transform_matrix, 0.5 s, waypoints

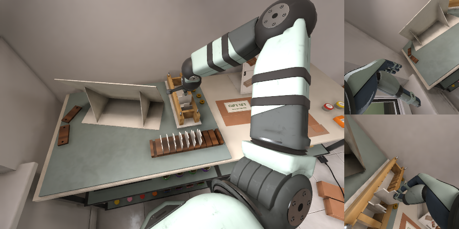R 522 -358 163, 2 -11 -99, 87 -48 7, 0, tips 13 33 105, 15 44 106, 6 38 52, -8 36 47. L 390 342 351, -1 0 -100, -97 25 1, 81, tips 13 10 103, 18 -89 104, 3 -89 105, -11 -90 102. Base. Head -31 53. Camera 117 -38 672, 51 -31 -80, -51 -86 0
right matrix: 0.484 0.875 0.020 0.522 0.871 -0.479 -0.109 -0.358 -0.086 0.070 -0.994 0.163; gripper: 0.000; thumb: 0.013 0.033 0.105; index: 0.015 0.044 0.106; middle: 0.006 0.038 0.052; ring: -0.008 0.036 0.047
left matrix: -0.246 -0.969 -0.008 0.390 -0.969 0.246 0.004 0.342 -0.002 0.009 -1.000 0.351; gripper: 0.081; thumb: 0.013 0.010 0.103; index: 0.018 -0.089 0.104; middle: 0.003 -0.089 0.105; ring: -0.011 -0.090 0.102
base: 0.000 0.000 0.000
head: -0.540 0.929

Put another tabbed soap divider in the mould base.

right matrix: 0.484 0.875 0.019 0.521 0.871 -0.479 -0.109 -0.359 -0.086 0.069 -0.994 0.150; thumb: 0.015 0.045 0.101; index: 0.015 0.035 0.102; middle: 0.006 0.038 0.053
left matrix: -0.246 -0.969 -0.008 0.390 -0.969 0.246 0.004 0.342 -0.001 0.009 -1.000 0.351
base: 0.000 0.000 0.001
head: -0.542 0.928
